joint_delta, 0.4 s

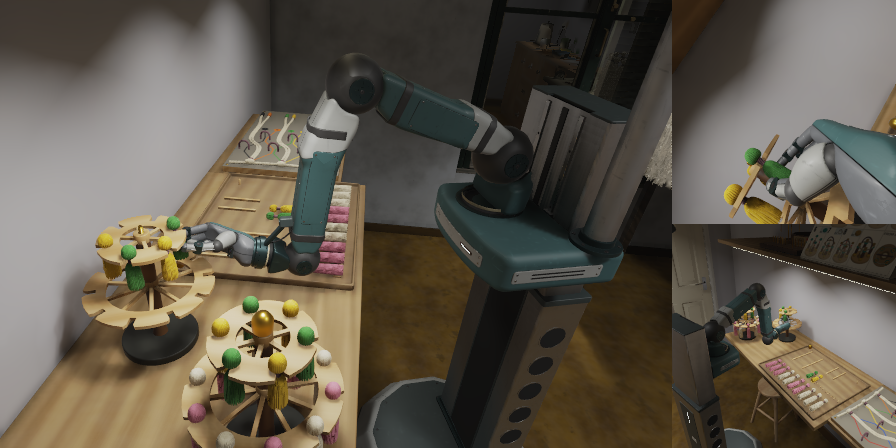R joints -1 60 112 -96 99, 678 39 203, 75 60 28, 62 -78 2, 9, tips 16 30 124, 16 64 125, 6 45 63. Torso joints 708. Base. Camera 568 741 658, -20 -83 -51, -98 20 6

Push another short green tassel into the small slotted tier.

R500500500500500509t500493500i500507500m500500503 B500500500
